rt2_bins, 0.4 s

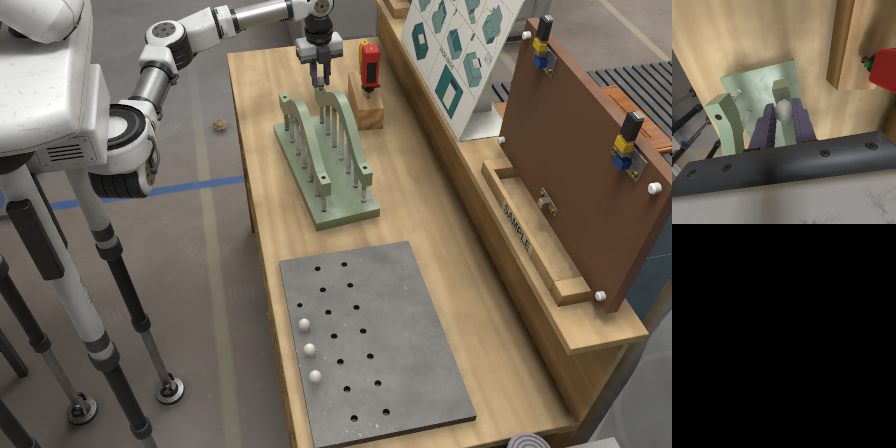R 706 409 164, 1 0 -100, 99 11 1, 21. Camera 448 -966 1079, 15 68 -72, 98 -21 0

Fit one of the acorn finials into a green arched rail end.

0 129 127 120 128 128 128 255
